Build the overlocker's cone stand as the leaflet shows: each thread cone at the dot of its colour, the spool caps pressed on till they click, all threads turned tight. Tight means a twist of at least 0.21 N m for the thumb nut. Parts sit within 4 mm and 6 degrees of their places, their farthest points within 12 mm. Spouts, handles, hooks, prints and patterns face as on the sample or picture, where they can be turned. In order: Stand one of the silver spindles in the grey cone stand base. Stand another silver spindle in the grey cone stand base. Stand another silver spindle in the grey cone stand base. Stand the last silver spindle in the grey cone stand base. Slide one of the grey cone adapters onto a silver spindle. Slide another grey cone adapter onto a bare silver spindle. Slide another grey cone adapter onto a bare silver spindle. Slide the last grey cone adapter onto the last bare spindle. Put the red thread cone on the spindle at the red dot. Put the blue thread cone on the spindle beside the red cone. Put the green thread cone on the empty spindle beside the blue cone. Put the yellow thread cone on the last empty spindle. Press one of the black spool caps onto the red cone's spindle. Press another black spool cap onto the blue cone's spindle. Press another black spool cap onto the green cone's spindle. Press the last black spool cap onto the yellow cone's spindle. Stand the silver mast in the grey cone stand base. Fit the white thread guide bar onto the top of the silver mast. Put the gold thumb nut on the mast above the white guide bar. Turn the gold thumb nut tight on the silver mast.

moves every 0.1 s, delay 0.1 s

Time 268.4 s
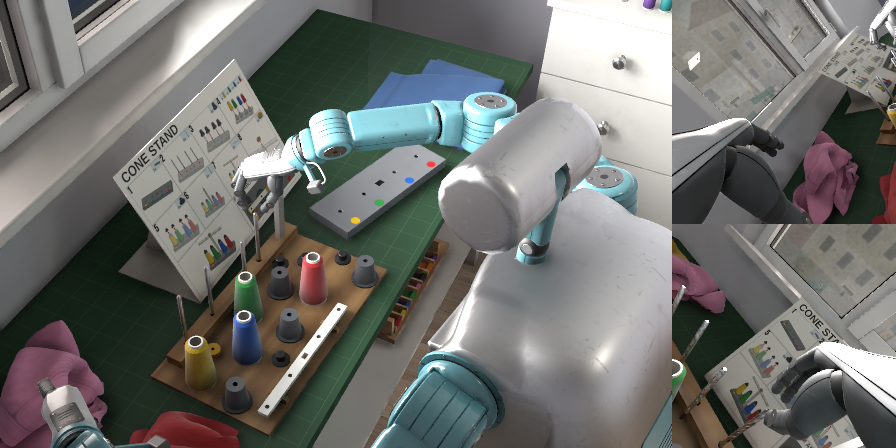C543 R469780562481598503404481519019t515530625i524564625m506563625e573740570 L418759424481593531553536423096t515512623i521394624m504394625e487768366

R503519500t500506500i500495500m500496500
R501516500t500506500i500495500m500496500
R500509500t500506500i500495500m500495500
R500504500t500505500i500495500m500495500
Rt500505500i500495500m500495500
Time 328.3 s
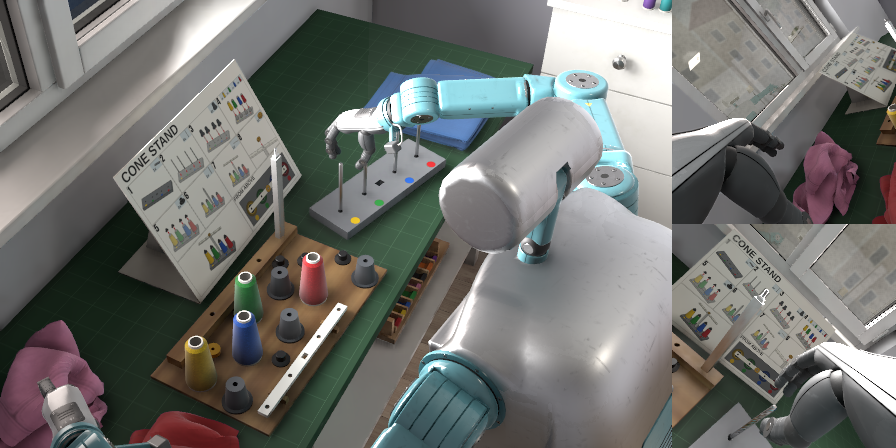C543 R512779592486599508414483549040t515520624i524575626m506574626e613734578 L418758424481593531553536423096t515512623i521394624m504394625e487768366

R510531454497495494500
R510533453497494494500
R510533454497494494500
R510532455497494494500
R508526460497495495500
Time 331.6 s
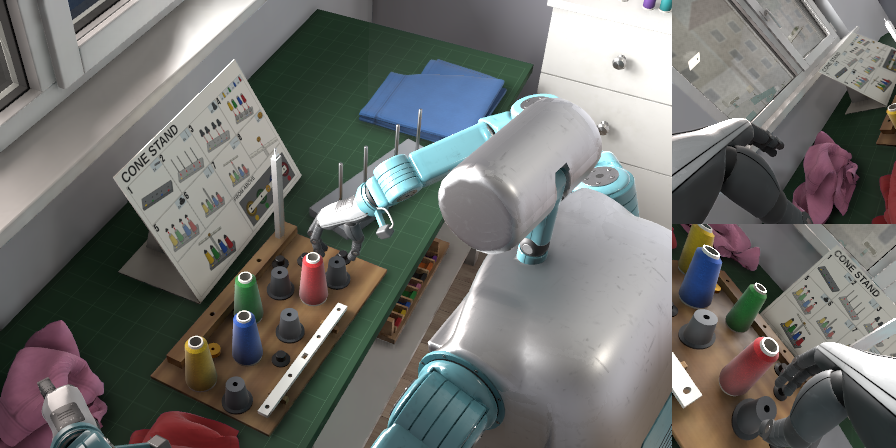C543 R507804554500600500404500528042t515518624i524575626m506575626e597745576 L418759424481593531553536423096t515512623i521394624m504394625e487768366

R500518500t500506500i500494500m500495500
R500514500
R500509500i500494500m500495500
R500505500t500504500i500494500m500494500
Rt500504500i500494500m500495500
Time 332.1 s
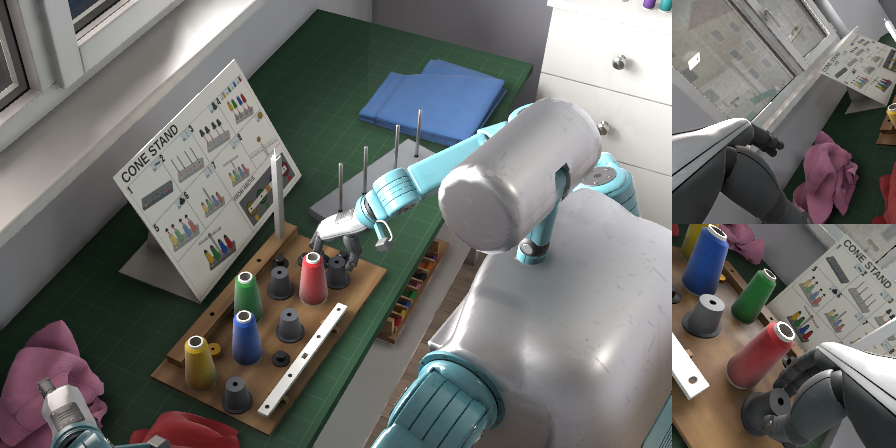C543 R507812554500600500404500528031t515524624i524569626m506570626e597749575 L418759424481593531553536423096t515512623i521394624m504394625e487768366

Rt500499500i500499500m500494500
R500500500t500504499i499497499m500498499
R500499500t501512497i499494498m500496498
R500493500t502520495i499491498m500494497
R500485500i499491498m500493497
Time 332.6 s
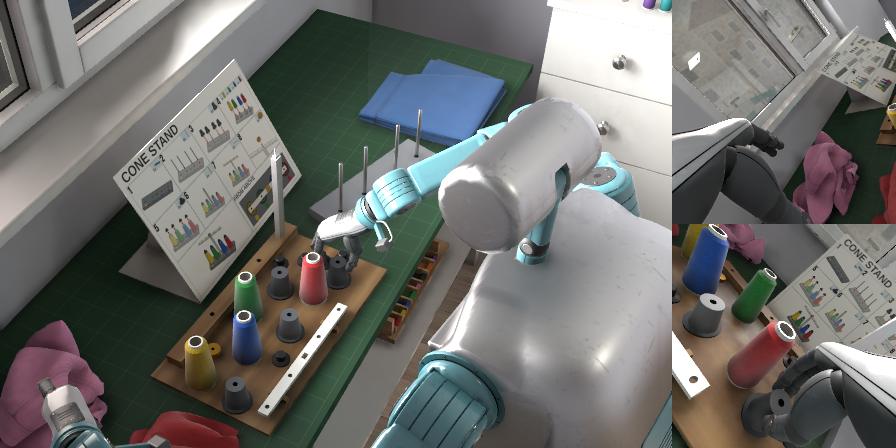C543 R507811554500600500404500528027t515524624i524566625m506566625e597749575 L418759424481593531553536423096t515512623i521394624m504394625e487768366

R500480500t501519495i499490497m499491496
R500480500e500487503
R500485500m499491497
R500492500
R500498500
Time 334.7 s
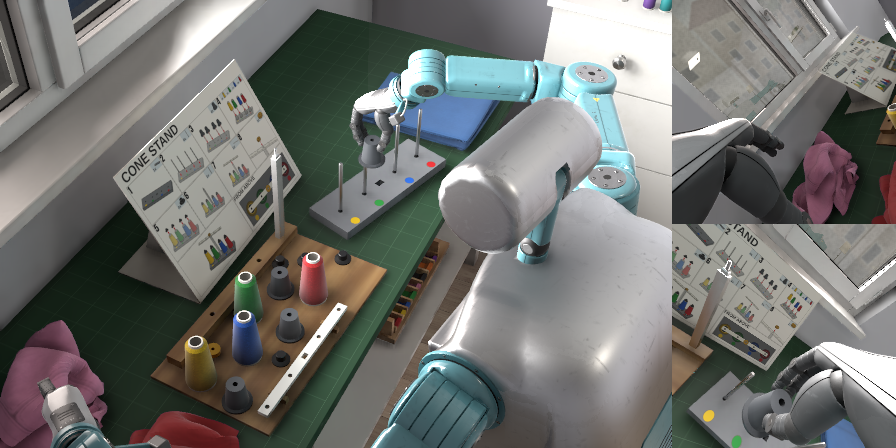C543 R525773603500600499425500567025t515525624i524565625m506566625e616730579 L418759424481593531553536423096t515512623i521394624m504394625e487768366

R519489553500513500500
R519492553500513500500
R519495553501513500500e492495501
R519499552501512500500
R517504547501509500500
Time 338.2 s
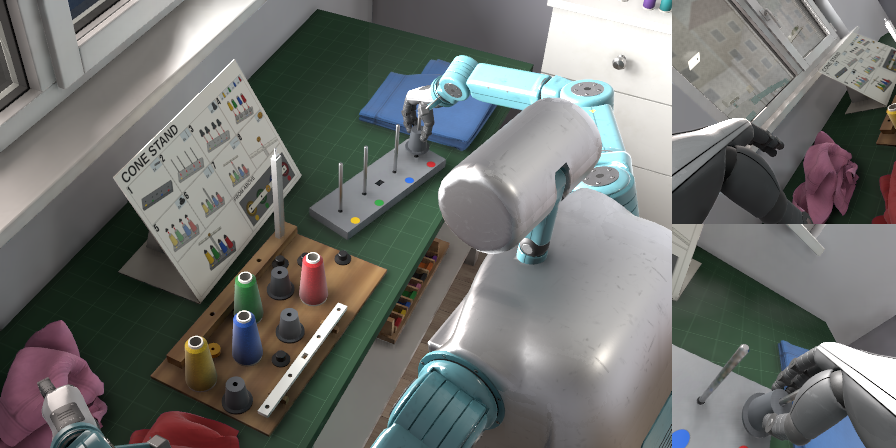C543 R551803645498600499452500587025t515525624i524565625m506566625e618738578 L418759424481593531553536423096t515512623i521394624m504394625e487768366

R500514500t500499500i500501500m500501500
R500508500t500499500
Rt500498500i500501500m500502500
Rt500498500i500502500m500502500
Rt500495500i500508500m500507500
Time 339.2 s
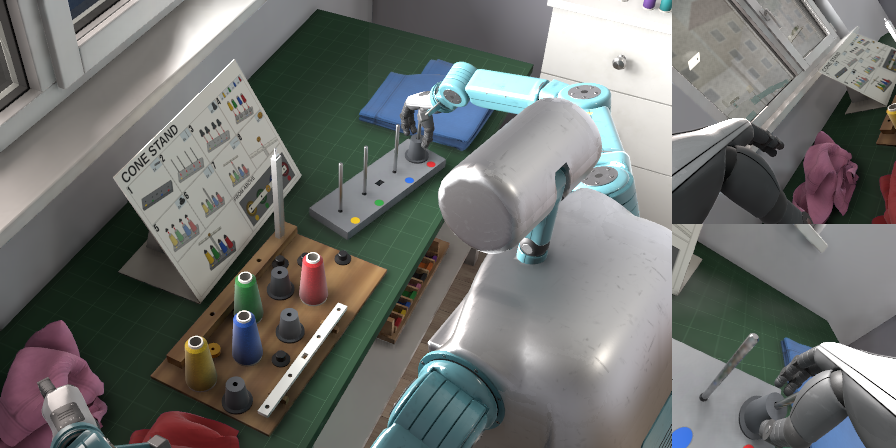C543 R551804645499600499452500587042t515518624i524575625m506575625e617740577 L418759424481593531553536423096t515512623i521394624m504394625e487768366

R500448500
R500453499
R496464493
R490476481500499500500e504489501
R483486468500495500500
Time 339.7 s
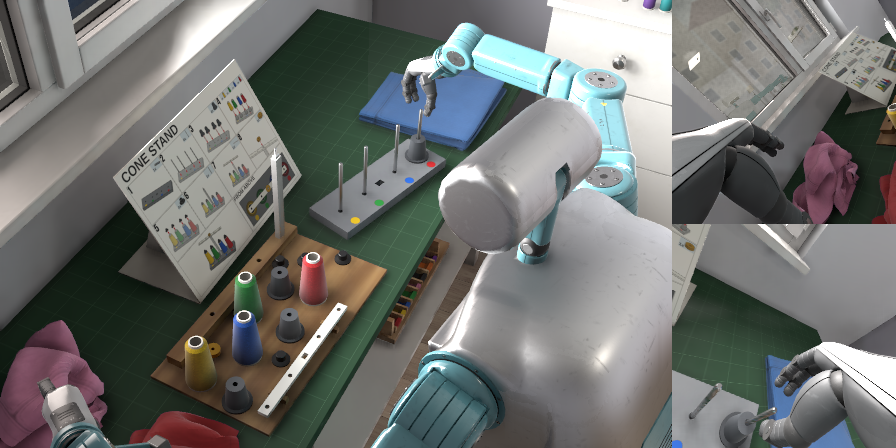C543 R550781643498600500451499587042t515518624i524575625m506575625e620733578 L418759424481593531553536423096t515512623i521394624m504394625e487768366

R477492456500490500500
R473496450500486500500
R473497448500485500500
R473498448499485500500
R472500448499486499500
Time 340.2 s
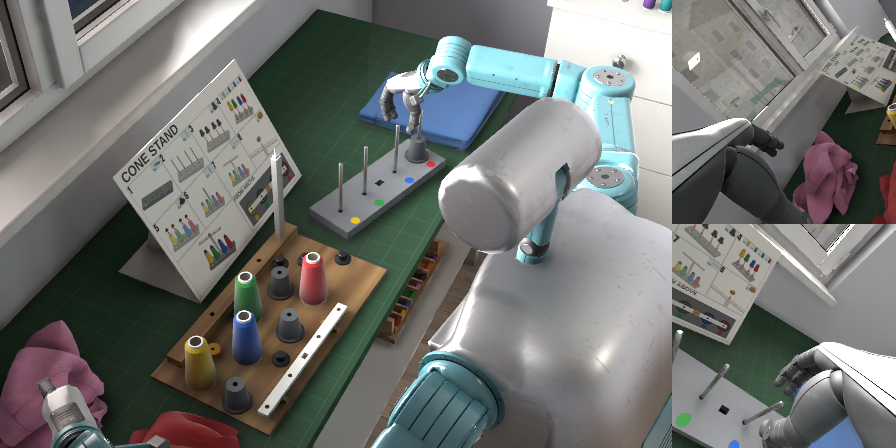C543 R538778620498600500435499576042t515518624i524575625m506575625e624731577 L418759424481593531553536423096t515512623i521394624m504394625e487768366

R472502448500486500500e490500502
R473503448500485500500e489500502
R473503448499485500500e486502502
R473504448499485500500e480502503
R472505448500486500500
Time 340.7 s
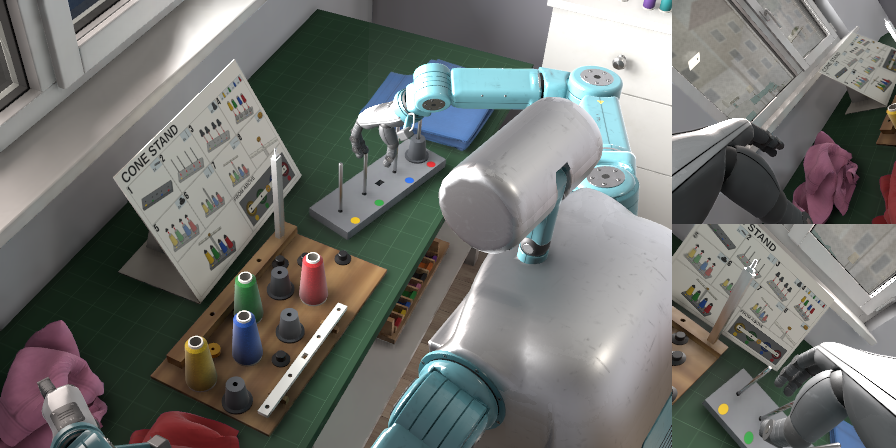C543 R524779593499600500418499557042t515518624i524575625m506575625e619732578 L418758424481593531553536423096t515512623i521394624m504394625e487768366

R472506448500486500500
R473507448500485500500
R473508448500485500500
R473510449500485500500
R473511449500486500500
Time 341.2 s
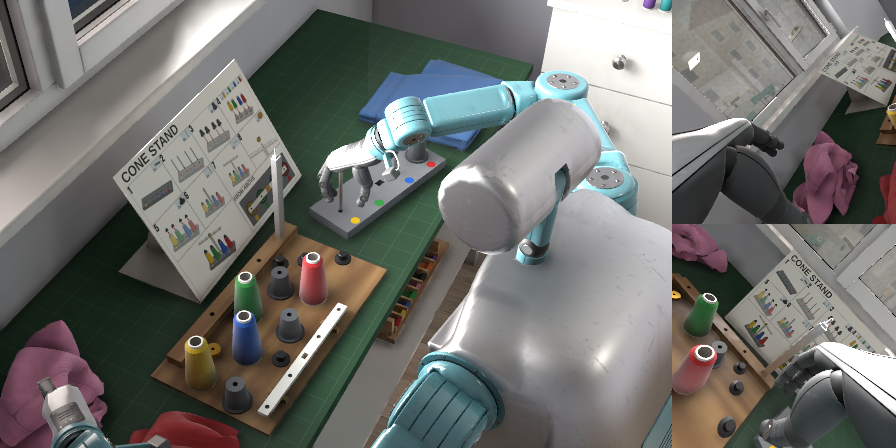C543 R509782566499600500406499533042t515518624i524575625m506575625e605735579 L418758424481593531553536423096t515512623i521394624m504394625e487768366

R474512449499486500500e464507493
R474513449499486500500e463506491
R473514450500485500500
R473518450500485500500
R474520452500486500500
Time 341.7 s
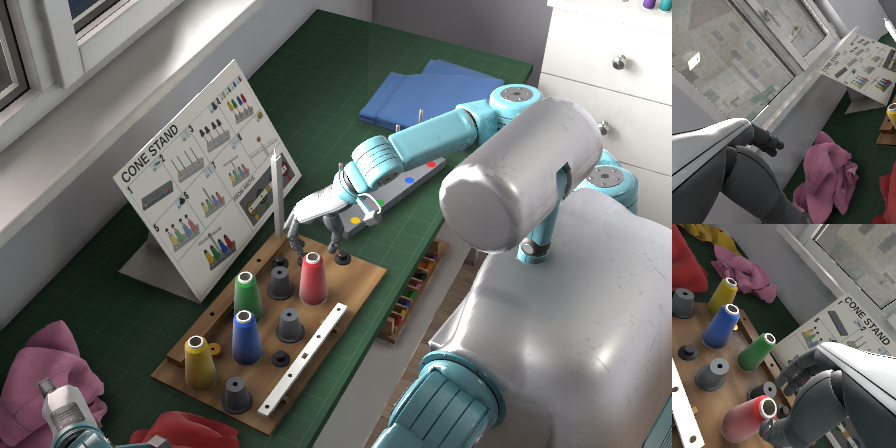C543 R495789539500600500400500508042t515518624i524575625m506575625e586739575 L418759424481593531553536423096t515512623i521394624m504394625e487768366

R477524454500489500500
R481525463500492501500e472514483
R487523476
R493516488
R498508495
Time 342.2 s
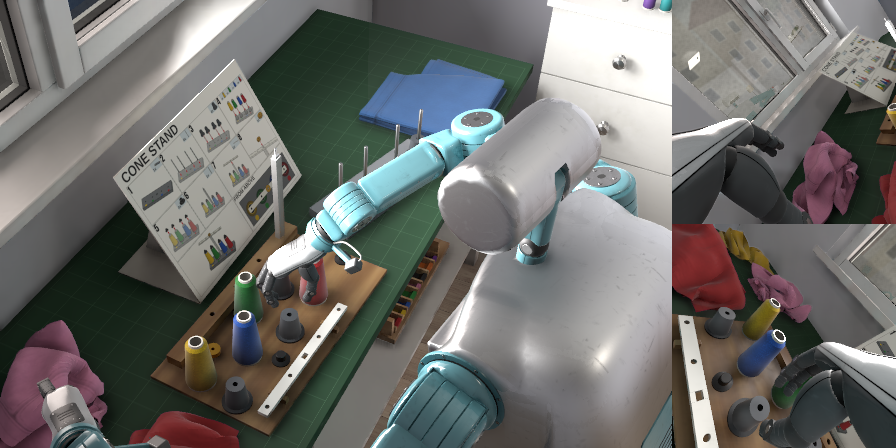C543 R486801521500600500400500493042t515518624i524575625m506575625e570746566 L418759424481593531553536423096t515512623i521394624m504394625e487768366

hold
hold
hold
R500506501
R500512501
R500517501
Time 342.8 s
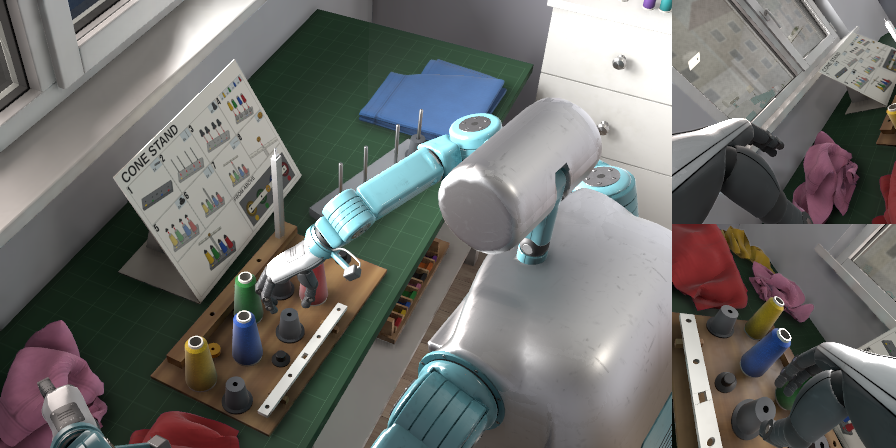C543 R485804521500600500400500493042t515518624i524575625m506575625e569748565 L418759424481593531553536423096t515512623i521394624m504394625e487768366

R500519501t500503500i500497500m501497500
R500517500t500505500i500495500m501495500
R499512500t500505500i500495500m500495500
R500507500t500504500i500495500m500495500
Rt500504500i500495500m500495500
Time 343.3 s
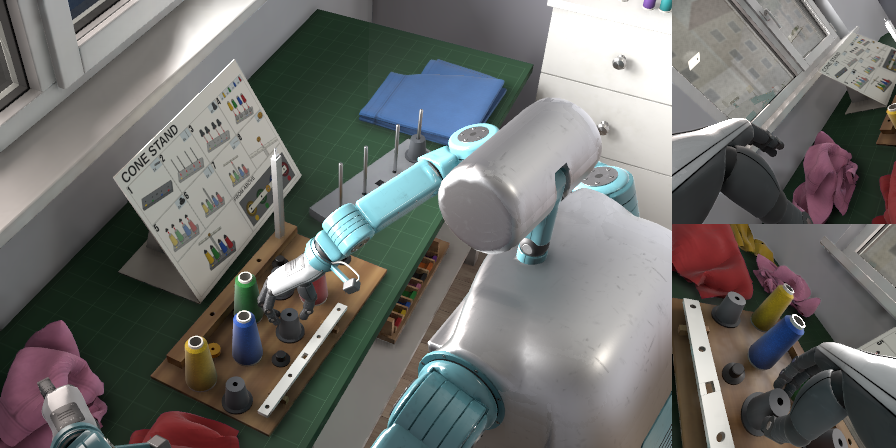C543 R485811521500600500400500493032t515523624i524570625m506570625e569753564 L418759424481593531553536423096t515512623i521394624m504394625e487768366

Rt500504500i500495500m500495500
Rt500499500i500495500m500499500
R500499500t501506498i499497499m500497498
R500496500t501514496i499495498m500494497
R500489500t502520495i498493498m499492497
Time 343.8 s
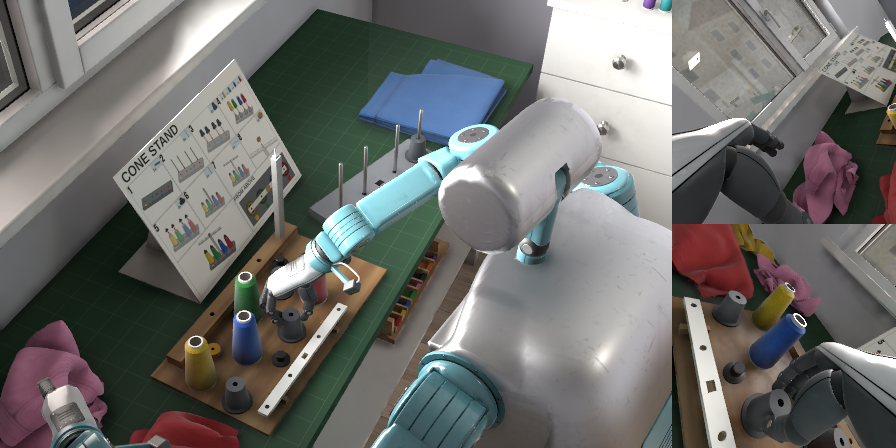C543 R485811521500600500400500493027t515524624i524566625m507567625e570753564 L418759424481593531553536423096t515512623i521394624m504394625e487768366

R500482501
R499480501i499492498
R500482500m500491497
R500489499e498490502
R500495500e498493501
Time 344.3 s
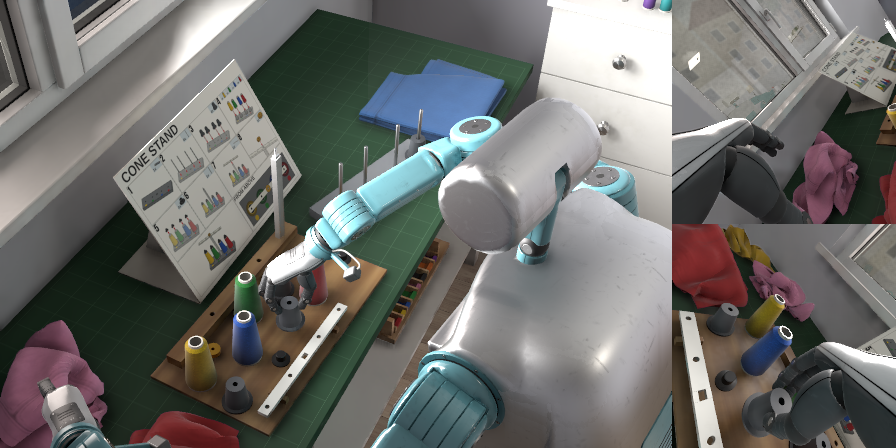C543 R485803521499600500400499494025t515526624i524566625m506567625e569749565 L418759424481593531553536423096t515512623i521394624m504394625e487768366

Re499498500
R500500500
hold
R500494500
R501484502
R503471508500503500500
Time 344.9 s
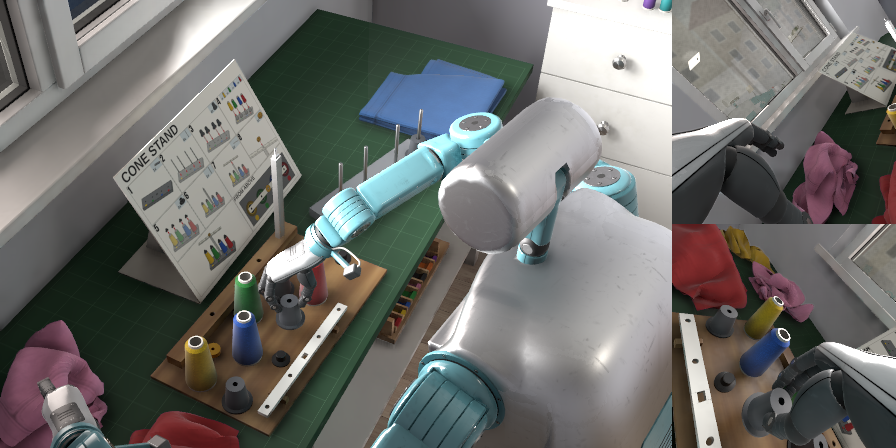C543 R485802521500600500400500493025t515526624i524566625m506567625e569748566 L418759424481593531553536423096t515512623i521394624m504394625e487768366

R507460517500508500500
R510455527500511500500
R514458535500512499500
R516465542500513499500e525477515
R518470546500513500500t500516496
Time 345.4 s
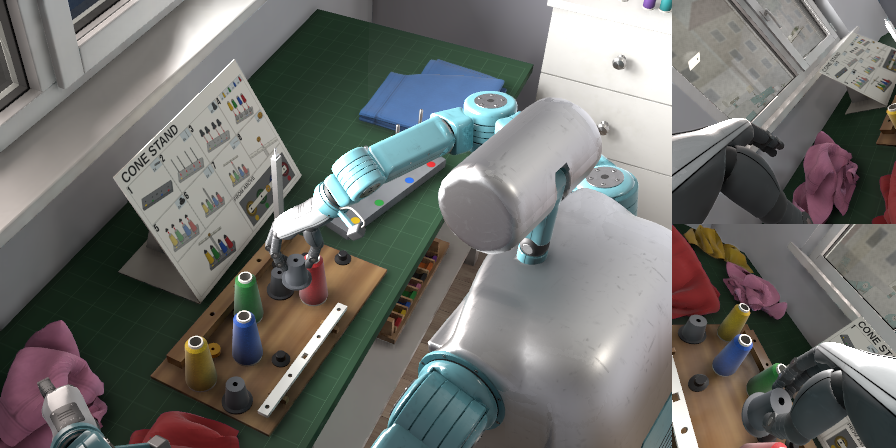C543 R489783531500600500400500507025t515526624i524566625m506567625e575738571 L418759424481593531553537423096t515512623i521394624m504394625e487768366

R519475548500513500500
R520480550500513500500
R520484552500513499500
R521487552500513499500
R521490553500513500500e529492506
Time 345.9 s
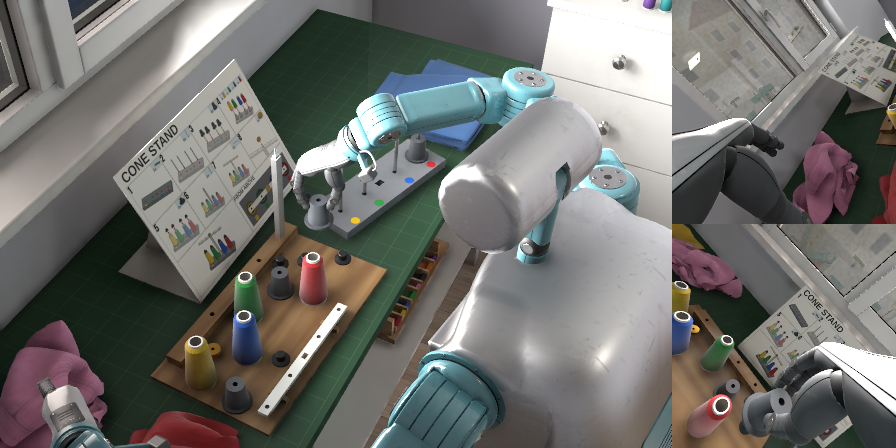C543 R499771556500600500405500530025t515526624i524566625m506567625e590731577 L418759424481593531553536423096t515512623i521394624m504394625e487768366

R521493553500513500500
R521496554501513500500
R521498554501513500500
R521501554500513500500
R521503553500513500500
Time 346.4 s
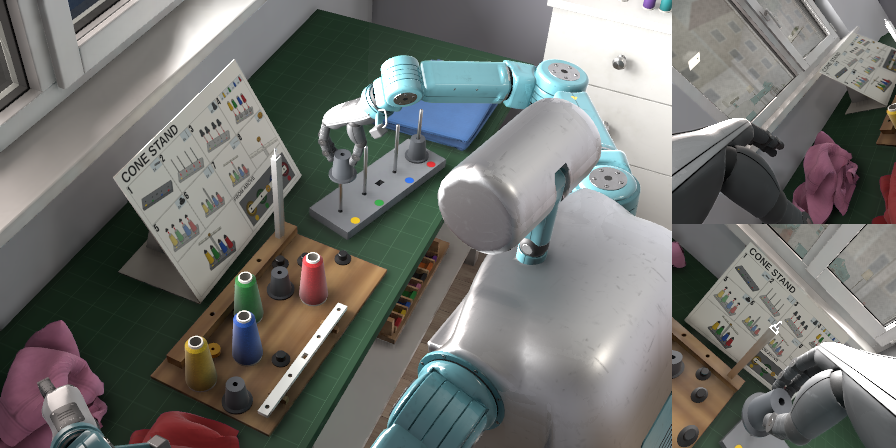C543 R510767584500600500414500551025t515526624i524566625m506567625e604729579 L418758424481593531553537423096t515512623i521394624m504394625e487768366

R521505553500513500500e513498500
R521507553501513499500
R521508553501513500500
R520510552501513500500
R519510549500511500500
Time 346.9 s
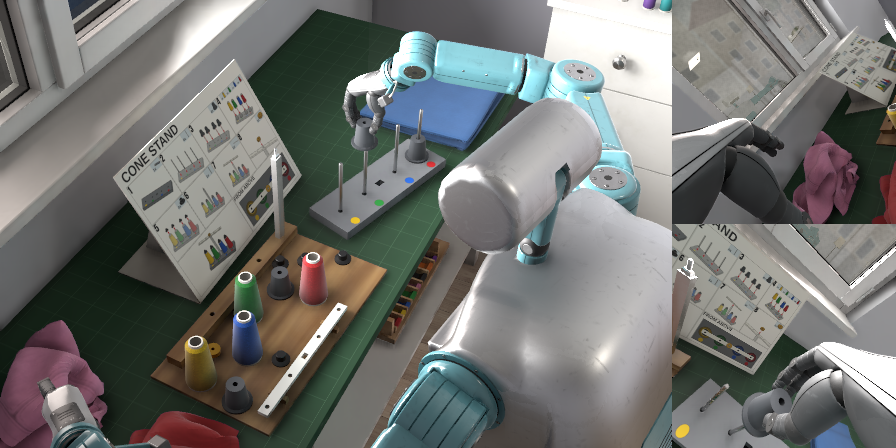C543 R521770611500600500428500570025t515526624i524566625m506567625e610730579 L418759424481593531553536423096t515512623i521394624m504394625e487768366

R517508544500507500500
R513505534501504500500
R509502524501502500500
R505501513
R502500505
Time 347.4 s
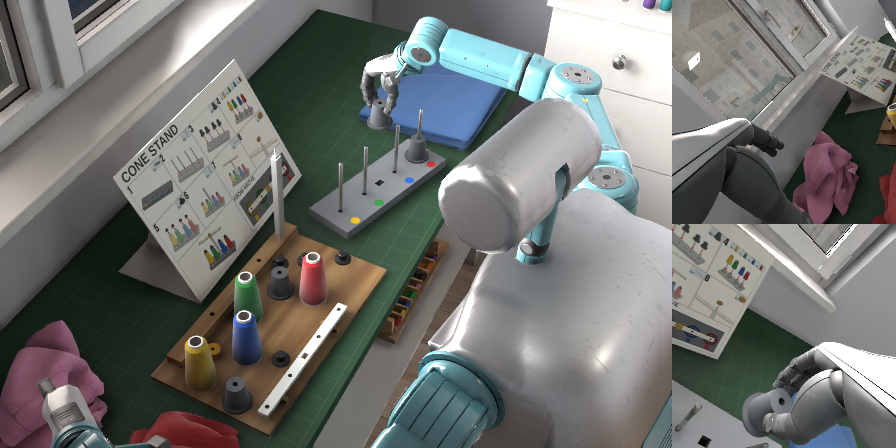C543 R529773632500600500437500578025t515526624i524566625m506567625e609731579 L418759424481593531553536423096t515512623i521394624m504394625e487768366

hold
hold
R509501499
R518502498500500501500
R523502497
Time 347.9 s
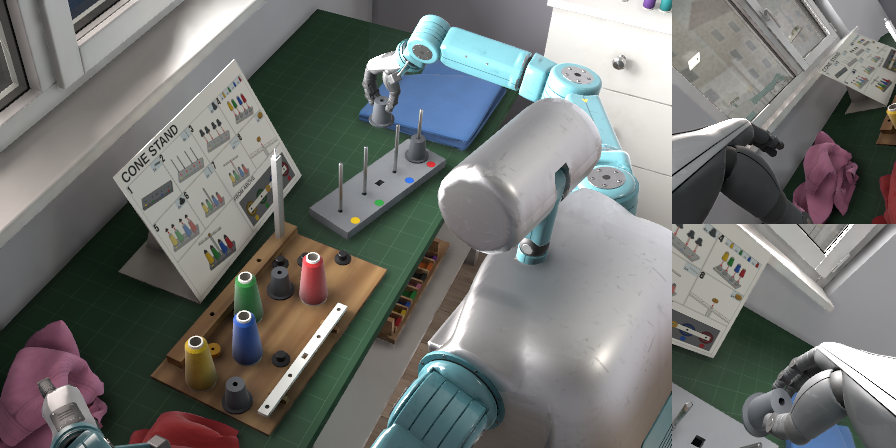C543 R531774633500600500437500578025t515526624i524566625m506567625e610731579 L418759424481593531553536423096t515512623i521394624m504394625e487768366

R520502497500500501500
R512504498
R505506499e506498499
R501508500
R500507500
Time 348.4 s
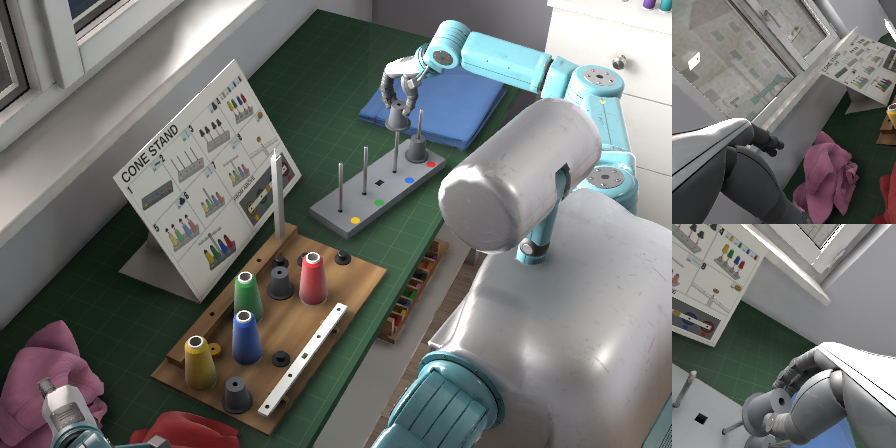C543 R539776632499600500437499578025t515526624i524566625m506567625e619731578 L418758424481593531553536423096t515512623i521394624m504394625e487768366

hold
hold
R500500500
hold
hold
R499509500
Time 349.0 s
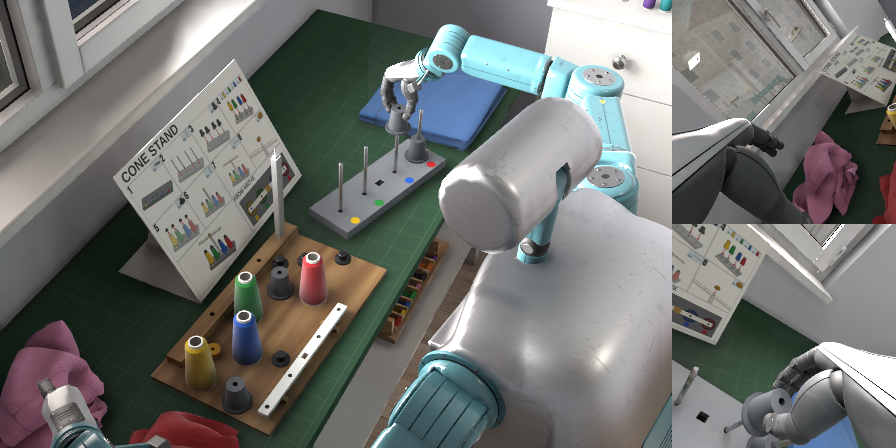C543 R539777632499600500437499578025t515526624i524566625m506567625e619731578 L418759424481593531553536423096t515512623i521394624m504394625e487768366

R499519499
R500530499
R500537499
R500543500
R500544500
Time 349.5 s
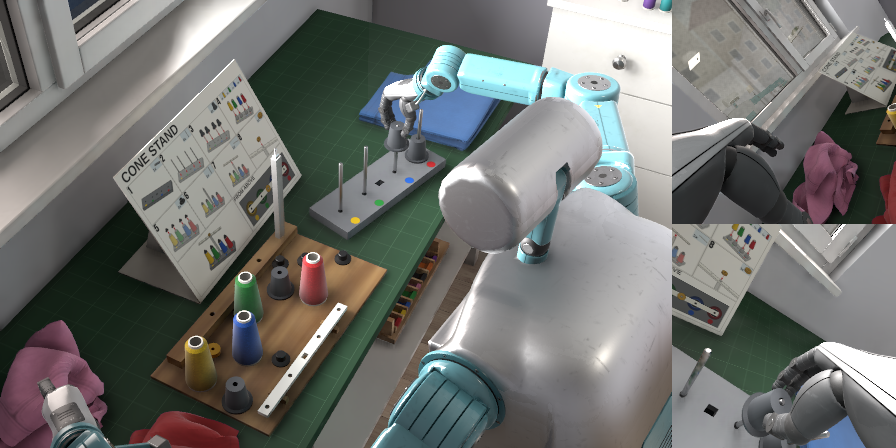C543 R539791631499600500437499578025t515526624i524566625m506567625e619735578 L418759424481593531553536423096t515512623i521394624m504394625e487768366

R500537500
R499528500t501513497i499494498m500494498
R500520500t500504499i500498499m500498499
R500515500t500499500i500501500m500501500e497502500
R500508500t500499500i500501500m500501500
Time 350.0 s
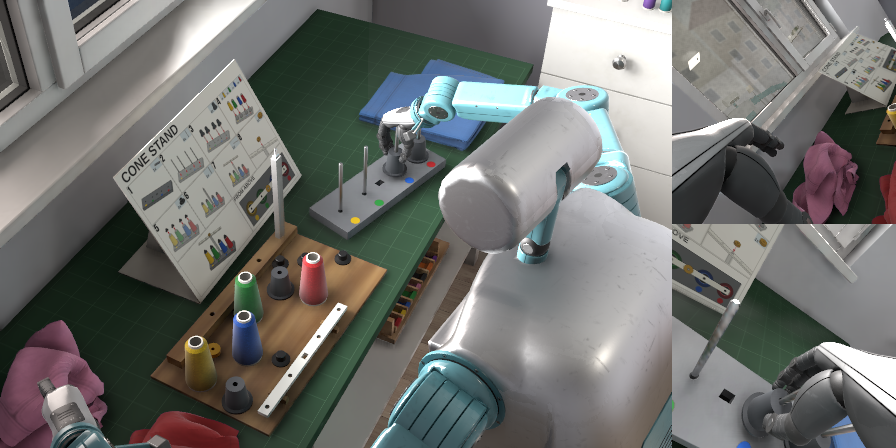C543 R538807631499600500437499578027t514525624i525566625m506567625e616741577 L418759424481593531553536423096t515512623i521394624m504394625e487768366

Rt500498500i500502500m500502500
Rt500498500i500503500m500502500
Rt500495500i500507500m500506500
Rt501495500m500506500
R500494500i499505500
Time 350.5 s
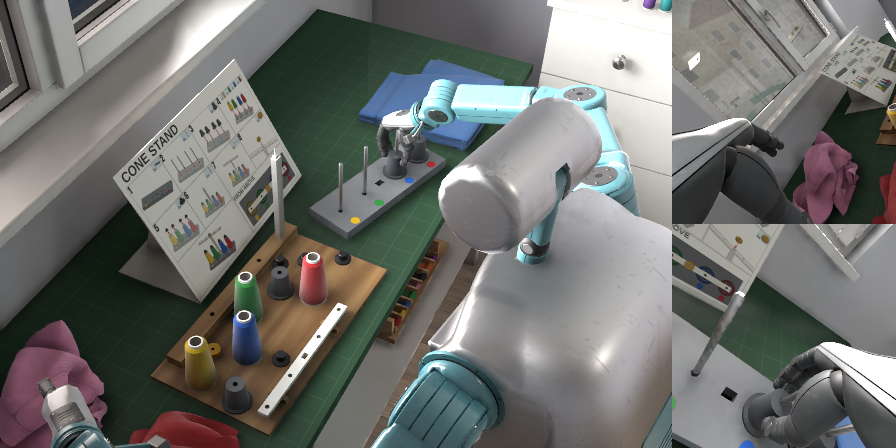C543 R538808631499600500437499578036t514521624i525572625m506572625e615741577 L418759424481593531553536423096t515512623i521394624m504394625e487768366

R501483500
R500467500
R500452500
R500445500
R499446499
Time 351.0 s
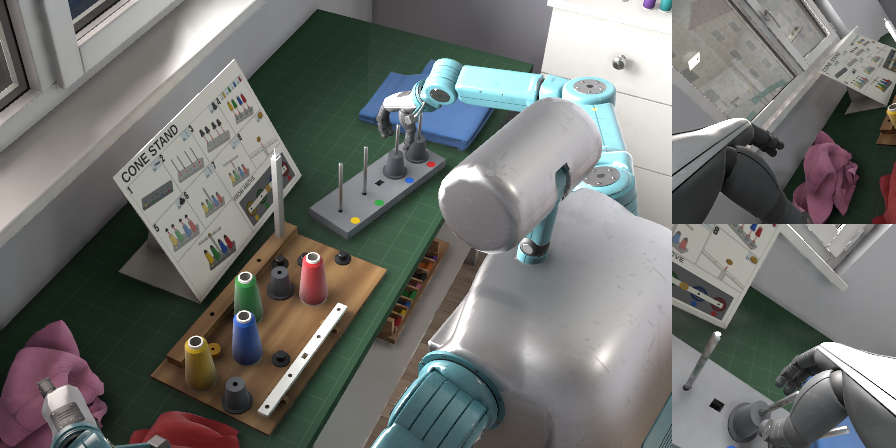C543 R538793631498600500437499578042t515518624i524575625m506575625e618737578 L418759424481593531553536423096t515512623i521394624m504394625e487768366

R494455492500497500500
R487467481500492500500
R480479470500486500500e497492501
R474489463500482500500e495495501
R472496460500480500500e490498502
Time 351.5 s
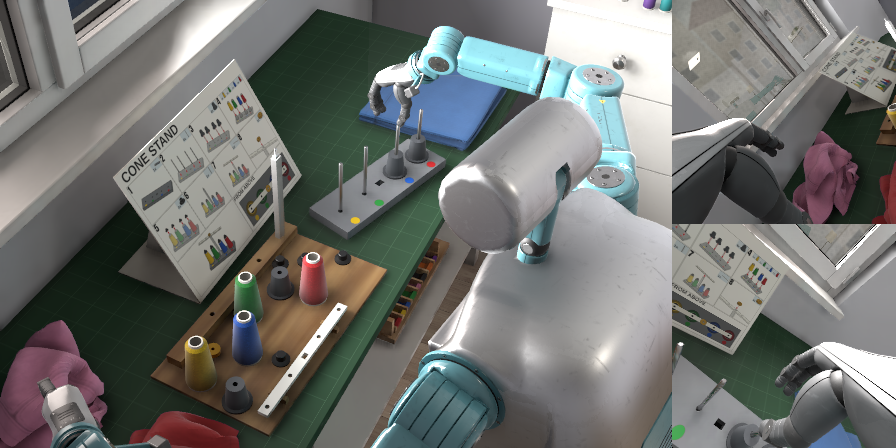C543 R532774622498600500427499568042t515518624i524575625m506575625e619731578 L418758424481593531553536423096t515512623i521394624m504394625e487768366

R471502459500480499500
R471505459500480500500
R471508458499480500500
R472510459499480500500
R472512459500479500500
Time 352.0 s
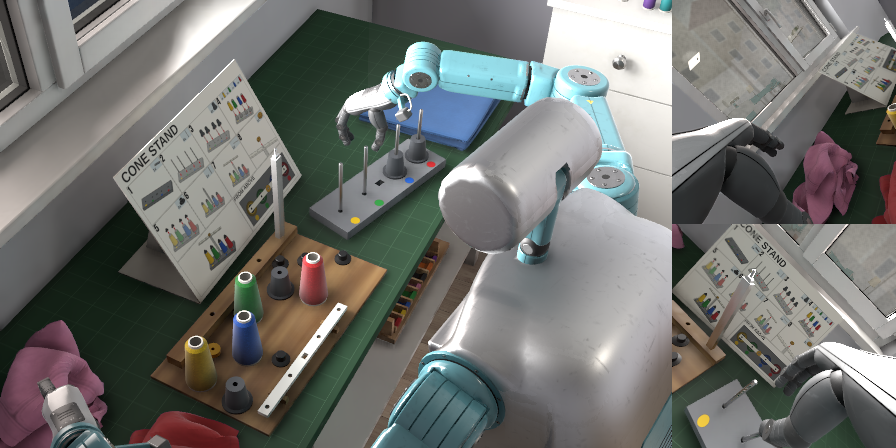C543 R518776601499600500408499538042t515518624i524575625m506575625e613732579 L418759424481593531553536423096t515512623i521394624m504394625e487768366

R472514460500479500500
R472515460500480500500e476506499
R473516461500480500500e475506498
R473517461500480500500e473508496
R473519461500480500500e471510495
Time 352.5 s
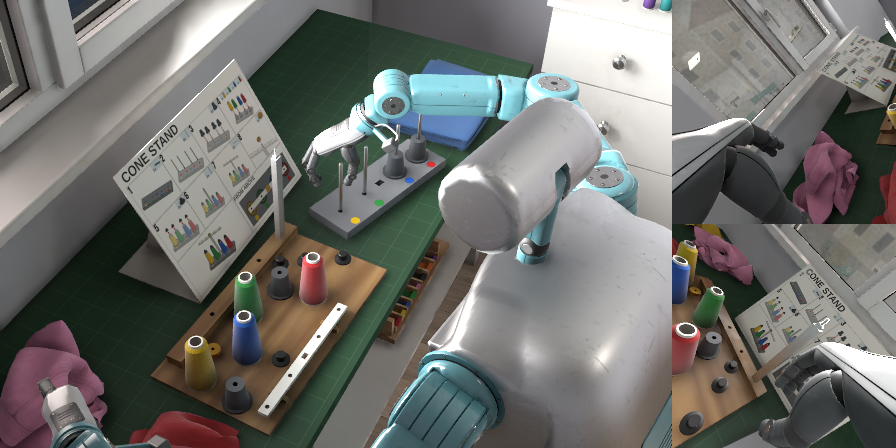C543 R503784580499600500400499502042t515518624i524575625m506575625e601736578 L418759424481593531553536423096t515512623i521394624m504394625e487768366

R473519462500480500500
R474521462500480500500
R474521462500480500500
R474521462500480500500
R474522462500481500500
